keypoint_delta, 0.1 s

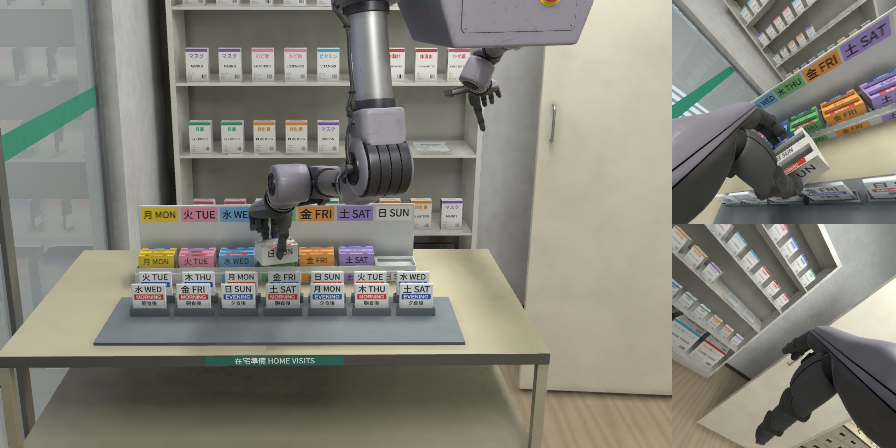R 408 393 2292, 28 89 37, 9 -41 91, 96, tips 15 -12 123, 26 105 124, 5 106 125, -16 106 122, -40 102 103. L -129 569 1675, -7 98 18, 36 19 -91, 50, tips 14 -12 125, 23 -78 125, 5 -78 125, -12 -43 56, -28 -40 51. Base. Camera 700, 0 30 95, 100 0 0

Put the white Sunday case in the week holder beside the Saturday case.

R501500500500500500500500500t500500500 L501500500495498513506503487t501488499i500506499m500506499r500500500l500500500 B494450437
